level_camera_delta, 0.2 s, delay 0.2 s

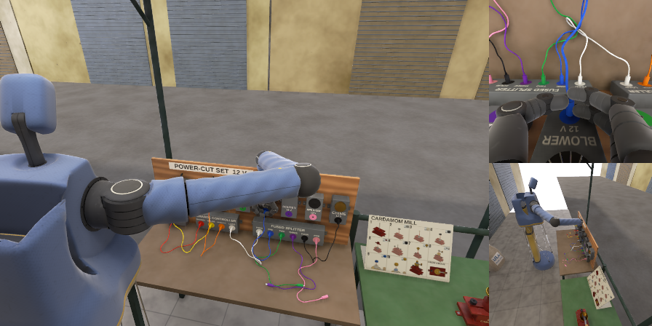R 96 993 1317, 4 99 11, -96 1 28, 1, tips 0 -14 159, 15 4 161, -15 14 161. Base. Camera 1197, -1 46 89, 100 1 0

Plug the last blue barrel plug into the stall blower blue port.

R502500511500500500499t500516490i500487492m500486493 B500500500
